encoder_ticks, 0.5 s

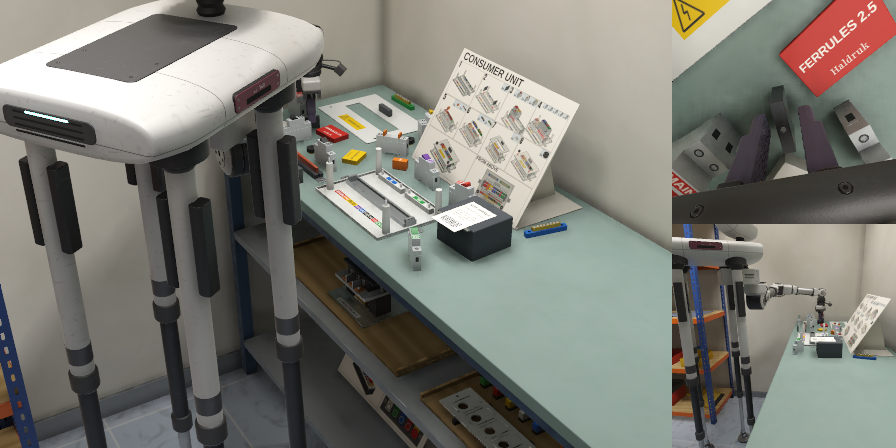R joints -53 100 101 71 78 83 38, 837 202 40, 1 0 -100, -81 -59 -1, 27. Torso joints 613. Base. Camera -1208 -1036 1077, 75 43 -50, 48 -87 -3
1442,3181,3192,2850,2932,2993,2480,27,613,0,0,2048

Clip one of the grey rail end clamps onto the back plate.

1442,3177,3194,2850,2935,2988,2480,0,613,0,0,2048
